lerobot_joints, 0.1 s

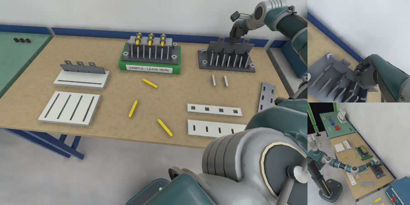R joints 105 94 -108 63 83 -48 9, 420 -752 112, 2 -5 -100, 80 -60 4, 1, tips 15 38 125, 23 55 125, 5 54 125, -10 43 56, -22 41 51. Torso joints 682. Base. Head -35 56. Camera 111 -49 541, 46 -32 -83, -57 -82 0
{"j1.pos": 104.6, "j2.pos": 93.9, "j3.pos": -107.7, "j4.pos": 63.3, "j5.pos": 82.9, "j6.pos": -47.5, "j7.pos": 9.4, "grip.pos": 1, "thumb_x.pos": 14.7, "thumb_y.pos": 38.4, "thumb_z.pos": 124.6, "index_x.pos": 23.3, "index_y.pos": 54.7, "index_z.pos": 125.2, "middle_x.pos": 5.2, "middle_y.pos": 53.6, "middle_z.pos": 125.3, "ring_x.pos": -10.3, "ring_y.pos": 43.1, "ring_z.pos": 56.2, "little_x.pos": -21.9, "little_y.pos": 41.4, "little_z.pos": 50.7, "t1.pos": 682.0, "forward.pos": 0.0, "left.pos": 0.0, "turn_left.pos": 0.0, "pan.pos": -35.0, "tilt.pos": 56.0}

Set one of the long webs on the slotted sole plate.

{"j1.pos": 104.0, "j2.pos": 93.6, "j3.pos": -108.1, "j4.pos": 63.0, "j5.pos": 83.4, "j6.pos": -46.7, "j7.pos": 9.4, "grip.pos": 0, "thumb_x.pos": 15.4, "thumb_y.pos": 60.2, "thumb_z.pos": 115.7, "index_x.pos": 21.7, "index_y.pos": 45.1, "index_z.pos": 121.5, "middle_x.pos": 5.1, "middle_y.pos": 43.2, "middle_z.pos": 119.9, "ring_x.pos": -10.7, "ring_y.pos": 42.5, "ring_z.pos": 55.8, "little_x.pos": -21.5, "little_y.pos": 41.4, "little_z.pos": 50.7, "t1.pos": 682.2, "forward.pos": 0.0, "left.pos": 0.0, "turn_left.pos": 0.0, "pan.pos": -34.9, "tilt.pos": 56.0}
